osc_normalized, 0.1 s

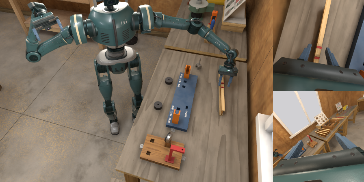R 265 -331 551, 94 29 -19, 27 -96 -11, 110. L 428 658 86, 36 -18 -92, -44 -90 0, 48. Base. Camera 1240 -82 1128, -65 11 -75, 21 98 -4

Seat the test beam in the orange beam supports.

[0.000, 0.000, 0.000, 0.000, 0.000, 0.000, -1.00, -0.004, -0.002, -0.031, 0.000, 0.000, 0.000, 0.13, 0.000, 0.000, 0.000]
